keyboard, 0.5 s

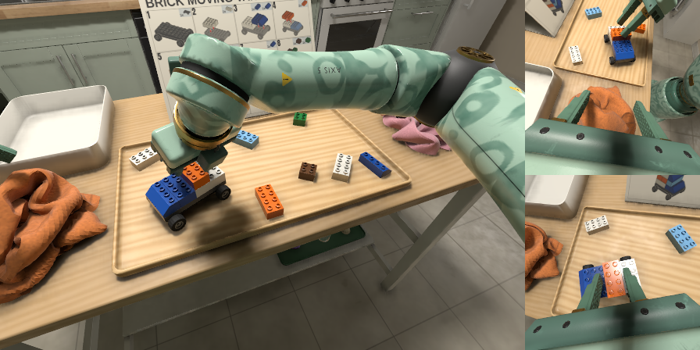R -124 286 316, -38 84 39, 72 0 69, 37. L -351 231 230, 58 79 22, 34 1 -94, 77. Base. Head -21 45. Camera 379, 0 71 70, 100 0 0

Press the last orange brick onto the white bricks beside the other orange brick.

R> d90 r49 w32 i1 q10 j2 L> d112 f12 w18 l1 z8
